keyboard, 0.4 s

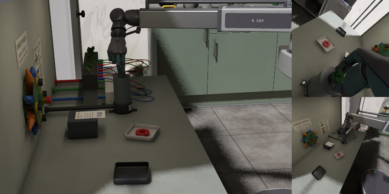R -114 491 1754, -1 100 0, -3 0 -100, 24, tips 17 27 122, 24 65 123, 6 67 122, -8 29 65, -17 31 56. Camera 1486, -1 33 94, 100 2 0

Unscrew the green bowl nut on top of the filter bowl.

> a1 e28 z6 thumb 0 -4 0 index 0 4 0 middle 0 4 0
